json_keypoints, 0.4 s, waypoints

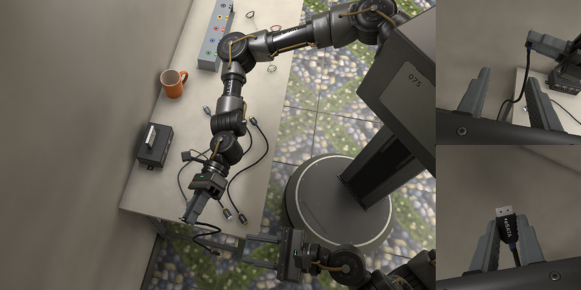R 729 -102 346, 85 53 -1, 29 -49 -82, 21. L 646 38 373, 69 -65 -32, -68 -73 1, 41. Camera 746 110 1203, -19 -37 -91, -85 52 -3
{"right": {"points": [627.6, -164.9, 347.0, 723.5, -91.6, 362.7, 735.5, -111.5, 329.1]}, "left": {"points": [563.1, 116.1, 411.1, 625.5, 16.0, 373.3, 667.1, 60.9, 372.7]}}

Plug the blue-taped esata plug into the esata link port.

{"right": {"points": [604.5, -212.2, 354.8, 706.5, -153.5, 329.3, 707.5, -165.6, 313.4]}, "left": {"points": [530.7, 161.6, 411.6, 590.4, 59.7, 373.2, 634.6, 106.2, 371.9]}}
